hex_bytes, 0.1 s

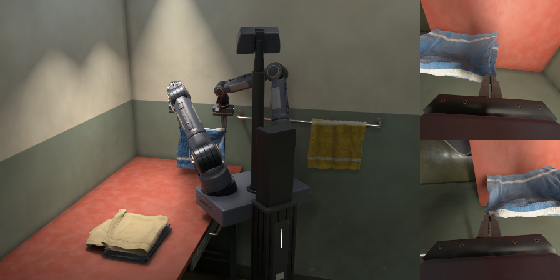R 71 646 2192, 7 97 25, -97 0 26, 3. L -174 645 2258, 7 97 25, -97 0 26, 3. Base. Camera 1768, -1 32 95, 100 2 0

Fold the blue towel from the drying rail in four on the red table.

80280080B800800800FF27F57FA805800800800FFF800800800
